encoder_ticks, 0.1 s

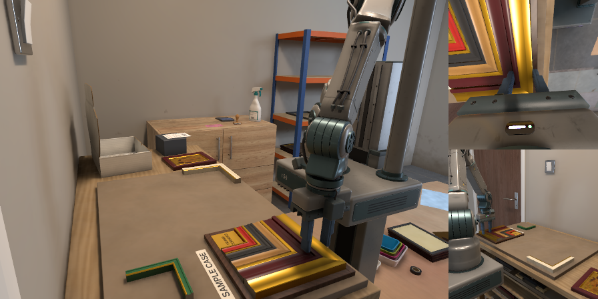R joints -67 32 -26 117 22 37 116, 366 315 52, -1 -1 -100, -100 0 1, 39. Torso joints 522. Base. Camera 758 712 404, -40 -87 -28, -91 41 2
1282,2407,1751,3384,2301,2464,3373,39,522,0,0,2048

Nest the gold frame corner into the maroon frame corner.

1283,2406,1751,3385,2301,2464,3372,70,522,0,0,2048
